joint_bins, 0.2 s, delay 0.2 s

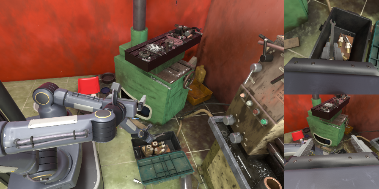R joints 2 -10 -2 108 51 55 87, 430 -149 871, 54 77 -35, 84 -54 9, 110. L joints -14 111 -24 42 75 -20 134, 679 70 172, 68 14 -72, 21 -98 0, 10. Torso joints 134. Camera 306 -620 1320, 26 70 -67, 94 -33 3

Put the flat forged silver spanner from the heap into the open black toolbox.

126 128 127 128 128 128 128 255 128 127 128 129 126 128 130 12 113
